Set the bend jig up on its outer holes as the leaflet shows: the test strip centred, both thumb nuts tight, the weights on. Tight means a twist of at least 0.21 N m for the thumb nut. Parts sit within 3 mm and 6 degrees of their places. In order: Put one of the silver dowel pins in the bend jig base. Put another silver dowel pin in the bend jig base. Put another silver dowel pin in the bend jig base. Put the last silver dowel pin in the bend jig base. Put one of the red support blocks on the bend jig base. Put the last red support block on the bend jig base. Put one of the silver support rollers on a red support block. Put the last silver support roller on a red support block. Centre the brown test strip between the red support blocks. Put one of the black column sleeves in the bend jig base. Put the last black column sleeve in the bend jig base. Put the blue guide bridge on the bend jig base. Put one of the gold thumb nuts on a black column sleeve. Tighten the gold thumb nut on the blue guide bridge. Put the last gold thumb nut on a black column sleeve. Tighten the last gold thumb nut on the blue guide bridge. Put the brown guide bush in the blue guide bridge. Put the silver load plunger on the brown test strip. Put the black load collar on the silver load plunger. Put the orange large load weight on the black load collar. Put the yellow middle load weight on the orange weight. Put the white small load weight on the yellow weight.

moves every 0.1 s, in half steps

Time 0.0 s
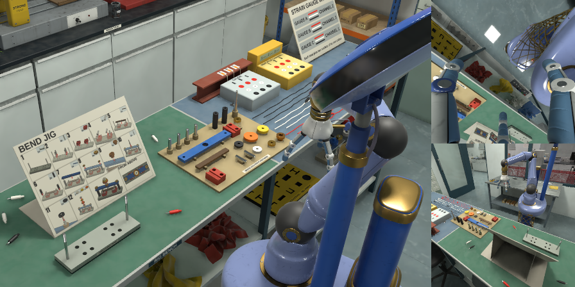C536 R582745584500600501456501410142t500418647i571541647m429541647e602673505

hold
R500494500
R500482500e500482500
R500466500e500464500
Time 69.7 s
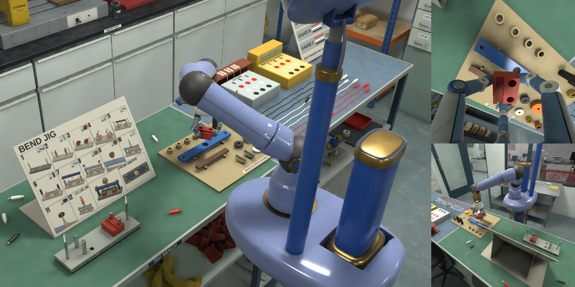C536 R496775650499600501555500584052t500474646i529520648m466520648e493687575

R430484391498436498500e502468399
R428484389498434498500e511466403
R430482389498432498500e519466410
R430482391500432500500e524470415
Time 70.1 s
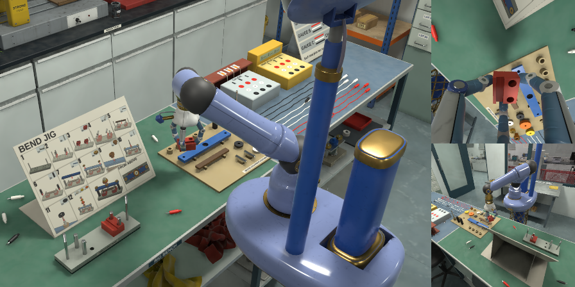C536 R481772627500600500508500600052t500474646i529520648m466520648e494680554

R428482391500432500500
R428482391498430498500
R428482391498430498500e532480440
R431482393498430500500e528486444
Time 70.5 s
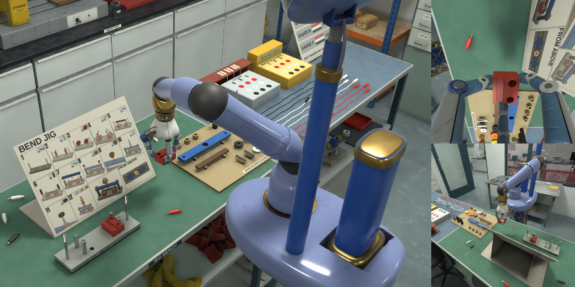C536 R466769603500600500457500590052t500474646i529520648m466520648e501674538

R430482391498432500500
R431482393500432500500
R429484393500434500500e519496465
R429482393500434500500e513504468
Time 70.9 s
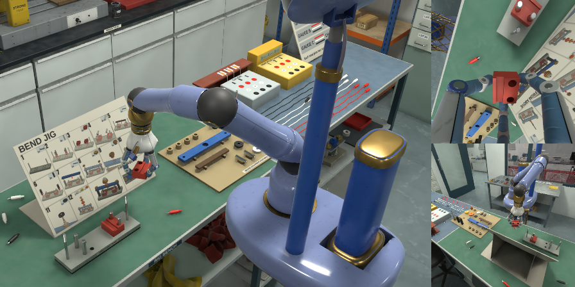C536 R451765580500600501419500558052t500474646i529520648m466520648e506672529

R429482393500436500500e508508474
R431482393498440500500e501510479
R430482391498442500500e496514482
R428482391498444500500e490522484
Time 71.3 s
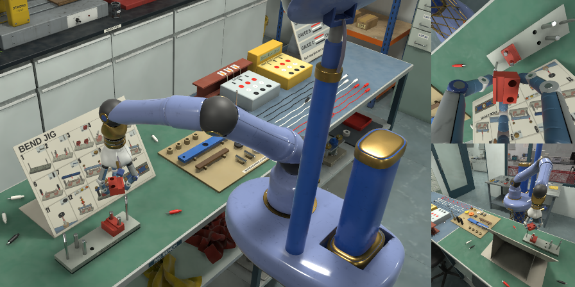C536 R435762556500600500401500516052t500474646i529520648m466520648e507675523

R428486391498446500500e483530487
R431496393500452502500e475540489
R432512398500456502500e470552492
R445546418498460502500e464558496
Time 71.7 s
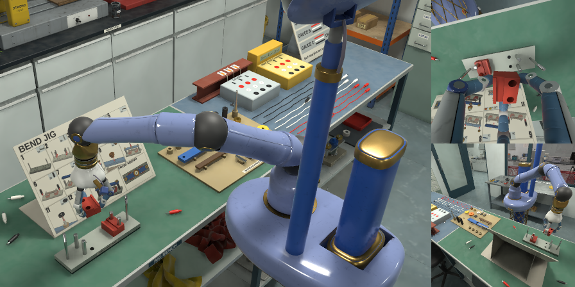C536 R423762536501600501401501484052t500474646i529520648m466520648e501685521

R461576443498468502500e468558495
R479576470498478502500e476546495
R492558490498486502500e488530494
R498530502e496510499
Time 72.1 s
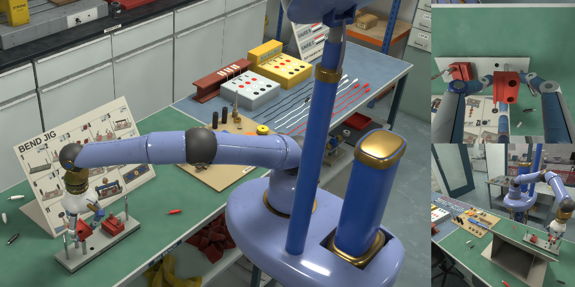C536 R417778528500600500406500466052t500474646i530521649m466520648e496695519

R501510504
hold
hold
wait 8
R502496502
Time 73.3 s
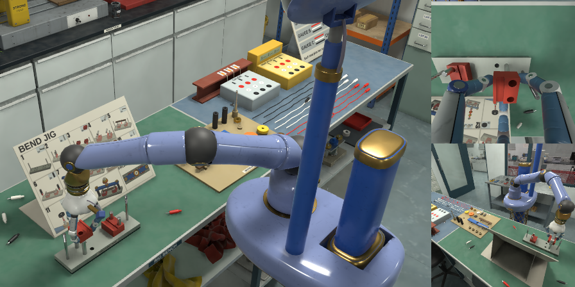C536 R417779528500600500406500466052t500474646i530521649m466520648e496695520

hold
hold
R500496500
hold
R504500507495494505500
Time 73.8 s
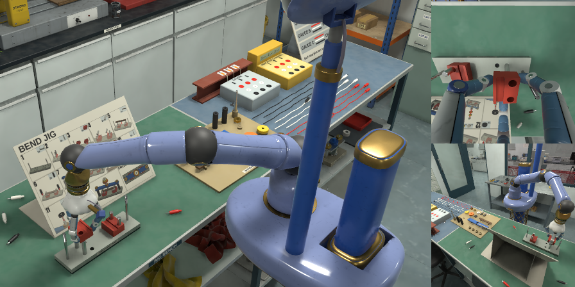C536 R417779528500600500406500466052t500474646i530521649m466520648e496695520

R507506511492492510500
R506506509494494508500
R502506502
R500508500
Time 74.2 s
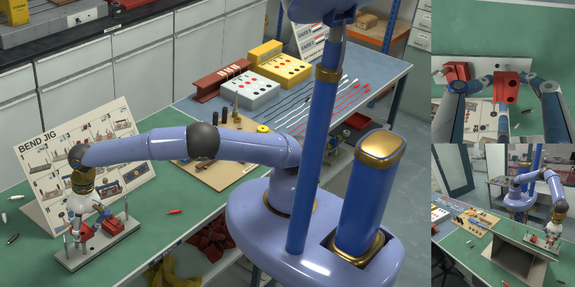C536 R418781529495600495408494462052t500474646i530521649m466520648e497692520

R500512502
R502518502
R502528500
R502538498
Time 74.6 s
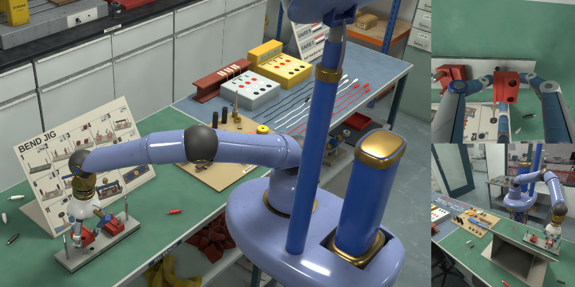C536 R418787529495600495408494462052t500474646i530521649m466520648e497694520

R500544500
R500536500
R502524500
R502512500
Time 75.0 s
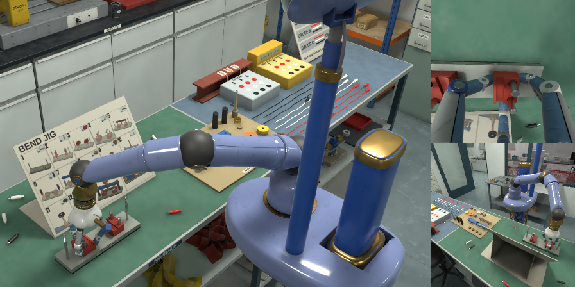C536 R418794529495600495408494462052t500474646i529521649m466520648e495698520

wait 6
R500500500t500499501i496496499m501499500
Rt500499500i499500500m501500500
Ri501501500m499500500
Rt500500499i502501500m499501500
Rt500499500i502501500m498501500
Rt500497500i503501500m497502500
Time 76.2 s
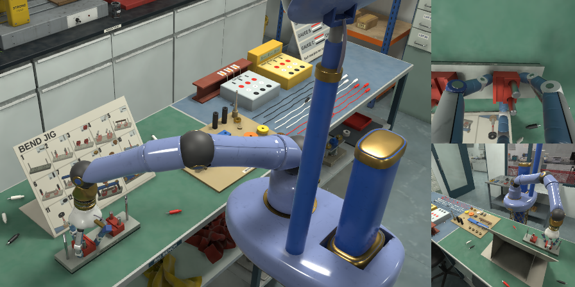C536 R418794529495600495408494463056t500471646i531522649m464521648e495698520

Rt500487500i506502499m493503499
Rt500483500i509502498m491505499
Rt500487500i507501498m494503499
Ri504500499m498501500
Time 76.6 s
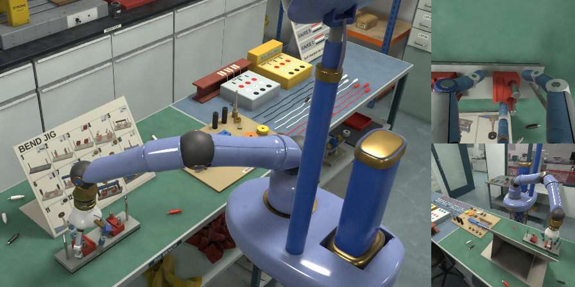C536 R418794529495600495408494463078t500456646i539524647m457525647e495698520

Rm502498500
Rm504498500
Rm503498500
hold
R500484500e505496495
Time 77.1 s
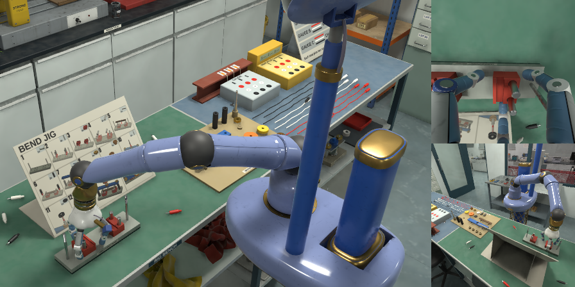C536 R418794529495600495408494463076t500455646i540523647m460523647e495698520

R500458500e509484496
R502426500e516466498
R505400503500504498500
R515390513500510498500
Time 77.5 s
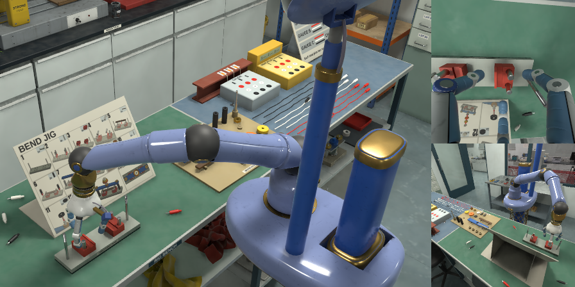C536 R418780529495600495407494463076t500455646i540523647m460523647e498691520

R530392532500518498500
R551414554500522498500e542432505
R572448574499526496500e546436504
R584482584499528496500e543442509
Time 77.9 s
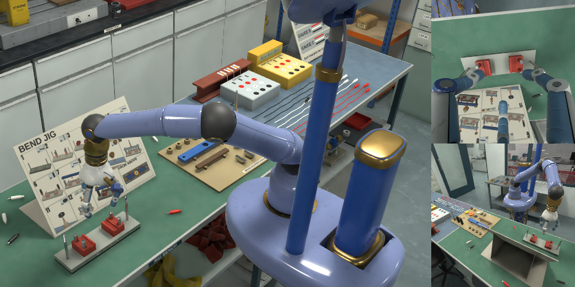C536 R428762540495600496403494478076t500455646i540523647m460523647e507676521

R588506589499532496500e538452512
R588518591501534496500e530464514
R590522590501536496500e522470516
R590524590501536496500e517476519
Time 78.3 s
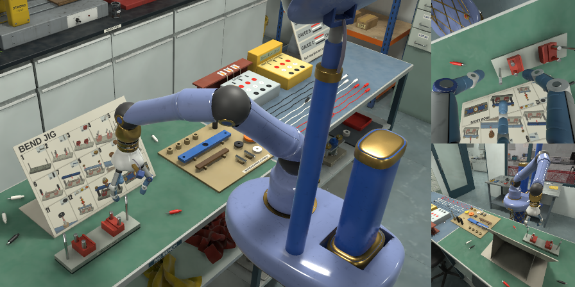C536 R444764556495600496400495499076t500455646i540523647m460523647e514667524

R590524590501538496500e511480522
R590522590501538496500e505484523
R590522590501540496500e498488527
R590524589501540496500e492492530
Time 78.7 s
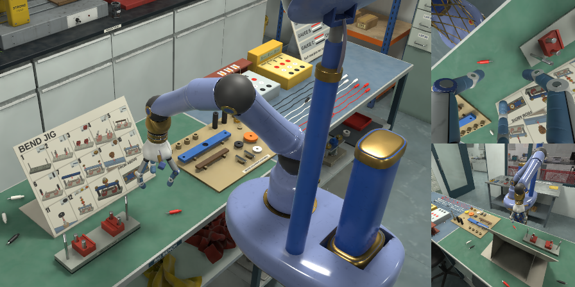C536 R463769576496600497404497526076t500455646i540523647m460523647e516663530

R588524589501540496500e488496536
R588522589501540496500e484500540
R588522589501540496500e480504546
R588522589501540496500e476506550
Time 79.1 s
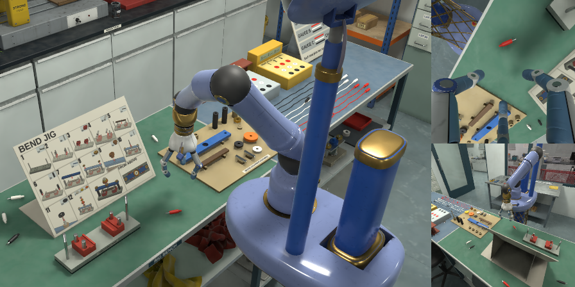C536 R484774597497600497418499557076t500455646i540523647m460523647e513662540

R588522589503540495500e474510557
R587522587503538497500e473512563
R587520587502536498500e471516572
R588520589502534498500e475520581
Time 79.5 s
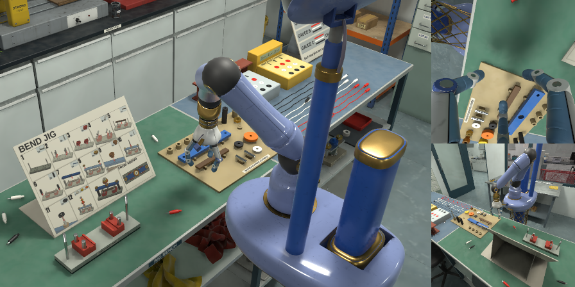C536 R503779616498600498437500578076t500455646i540523647m460523647e507664554

R588522589502532498500e479524587
R587522587503530497500e484528592
R587520587503528497500e490530594
R585520585502524498500e499534597
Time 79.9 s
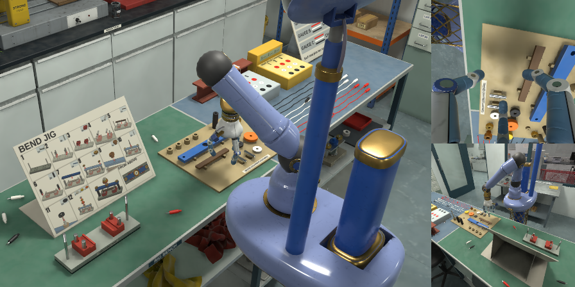C536 R520783633499600499454500589076t500455646i540523647m460523647e504670575

R580520582502522498500e507534593
R564522566502516500500e507532578
R542528542502510500500
R521526520
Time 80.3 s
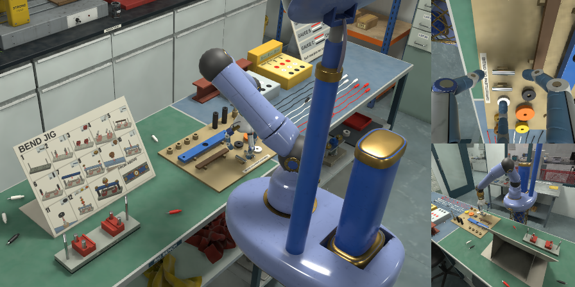C536 R536789649500600499468501595076t500455646i540523647m460523647e505677592

R506514507
R500502500502500500500
hold
hold
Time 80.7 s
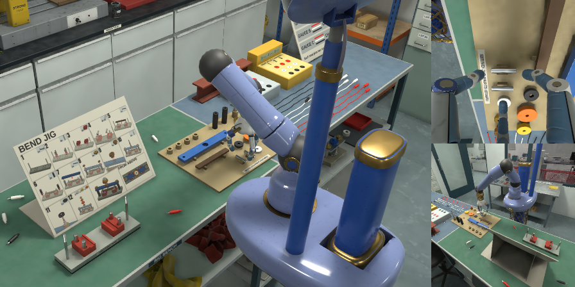C536 R537791650500600500469500595076t500455646i540523647m460523647e505678593

hold
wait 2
R498514500i499499500m501499500
R498526502500498500500
R498528502
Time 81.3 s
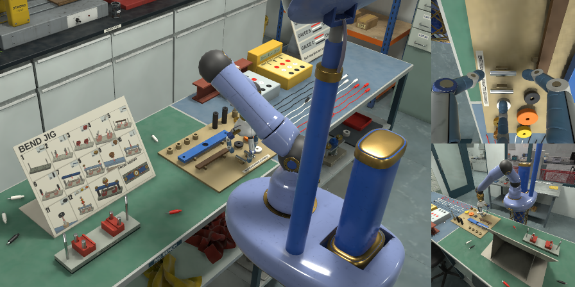C536 R536793650500600500468500595075t500455646i540523647m460523647e505680595

R500524500
R500514500
hold
hold
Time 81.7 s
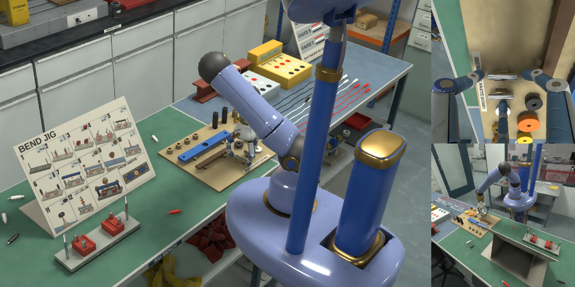C536 R536797651500600500468500595074t500455646i539523647m461522647e505682597

hold
Rt500511501i492495500
hold
Rt500509500i492495499
Ri495497500
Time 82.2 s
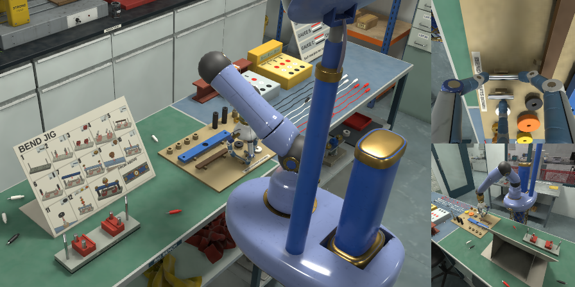C536 R536797651500600500468500595063t500464647i532519647m461522647e505681596

Rt500503499i494497499
Rt500505499i492495499
Rt500506498i491494498
Rt500508499i491492498
